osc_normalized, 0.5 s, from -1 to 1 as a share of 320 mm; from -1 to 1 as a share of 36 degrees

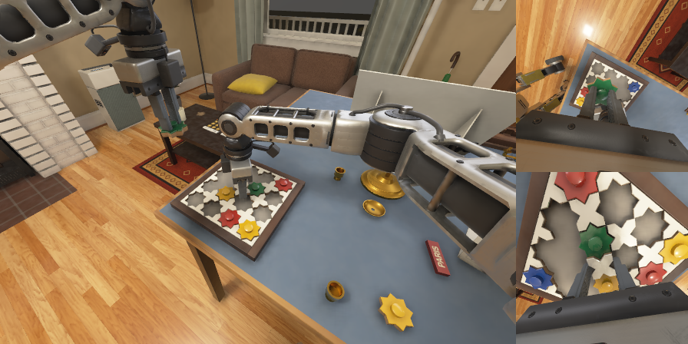R 506 -39 35, 0 0 -100, -100 -1 0, 40. L 521 95 248, 0 0 -100, 87 -49 0, 20. Base. Camera 121 -15 443, 73 -13 -67, -18 -98 0

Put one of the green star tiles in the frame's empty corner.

[0.000, 0.000, -0.020, 0.000, 0.000, 0.000, 0.45, 0.000, 0.000, 0.000, 0.000, 0.000, 0.000, 1.00, 0.000, 0.000, 0.000]
